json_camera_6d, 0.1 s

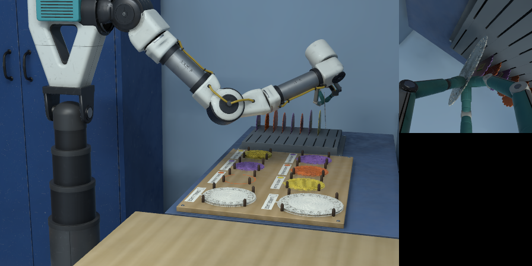R 442 -117 2062, 22 43 87, -97 3 23, 0, tips 0 -6 199, 4 4 199, -4 4 199. Base. Camera 1300, 0 -98 -22
{"arm": {"position": [0.442, -0.117, 2.062], "rotation": [-0.074, 0.902, -0.426, -0.972, 0.031, 0.234], "gripper": 0.000, "thumb": [0.000, -0.006, 0.199], "index": [0.004, 0.004, 0.199], "middle": [-0.004, 0.004, 0.199]}, "base": [0.000, 0.000, 0.000]}

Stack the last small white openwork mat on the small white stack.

{"arm": {"position": [0.411, -0.113, 1.998], "rotation": [0.070, 0.886, -0.458, -0.975, 0.158, 0.158], "gripper": 0.015, "thumb": [0.000, 0.010, 0.193], "index": [-0.011, -0.010, 0.191], "middle": [0.012, -0.010, 0.190]}, "base": [0.000, 0.000, 0.000]}
